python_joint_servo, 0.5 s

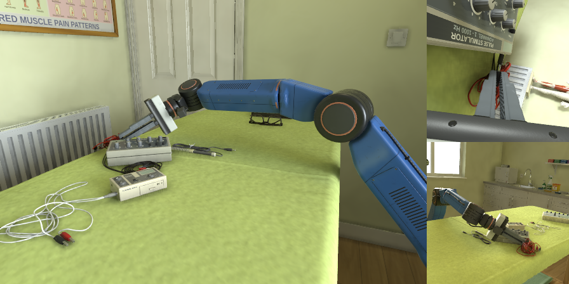R joints 58 36 57 62 61 16, 977 -799 41, 90 2 -44, 44 -7 89, 7. Camera 1036 145 306, -35 -89 -30, -93 37 -1
arm.servo_j([1.009, 0.636, 0.999, 1.082, 1.064, 0.275])
arm.gripper.move(0.007)

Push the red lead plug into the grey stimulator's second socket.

arm.servo_j([1.008, 0.636, 0.999, 1.079, 1.065, 0.277])
arm.gripper.move(0.000)
